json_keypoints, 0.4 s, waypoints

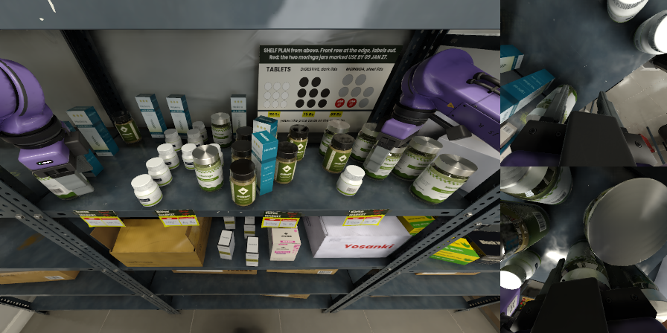R 498 -360 1267, 0 0 -100, 55 -84 0, 65. L 412 381 1287, 18 17 -97, -84 -49 -24, 55. Base. Head 0 40. Camera 136 -1 1551, 77 0 -64, 0 -100 0
{"right": {"points": [497.8, -360.1, 1386.5, 474.6, -324.4, 1266.5, 521.2, -395.7, 1266.5]}, "left": {"points": [389.8, 360.2, 1403.1, 380.0, 362.5, 1277.7, 443.0, 399.7, 1296.1]}, "base": [0.0, 0.0, 0.000], "head": [0.000, 0.698]}

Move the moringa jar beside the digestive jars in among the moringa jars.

{"right": {"points": [496.9, -359.2, 1385.4, 469.8, -317.6, 1265.4, 524.1, -400.7, 1265.4]}, "left": {"points": [418.1, 351.5, 1405.0, 401.8, 373.4, 1282.2, 468.2, 403.4, 1301.9]}, "base": [0.2, 0.0, 0.000]}
